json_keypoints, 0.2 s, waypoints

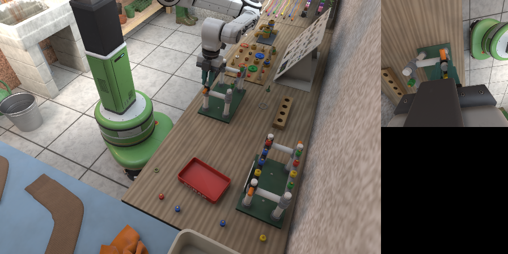R 590 -150 173, 0 -8 -100, -100 0 0, 18. Base. Camera 895 -963 837, -29 61 -74, 90 43 1
{"arm": {"points": [590.9, -141.1, 293.1, 609.1, -150.2, 173.4, 571.5, -150.2, 173.5]}, "base": [0.0, 0.0, 0.000]}

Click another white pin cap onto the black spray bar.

{"arm": {"points": [590.2, -141.9, 283.4, 599.7, -151.0, 163.7, 579.7, -151.1, 163.8]}, "base": [0.1, 0.0, 0.000]}
